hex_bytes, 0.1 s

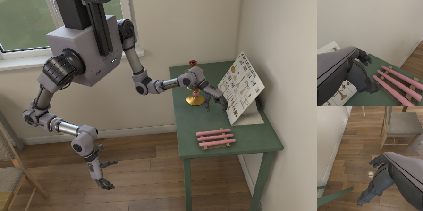R -315 963 710, 58 76 31, -18 48 -86, 96, tips 15 -12 123, 26 105 124, 5 106 125, -16 106 122, -40 102 103. L 222 867 1016, 6 95 -31, -91 18 37, 66, tips 15 -6 124, 24 -87 125, 5 -87 126, -11 -40 66, -27 -37 60. Base. Camera 1033, -6 62 78, 99 10 0

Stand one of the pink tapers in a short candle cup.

80080080080080080000080080080080080080080080080080080080080080080084F7E086A7A87D18C7509800800800800800800800800800800800800800800800800800800
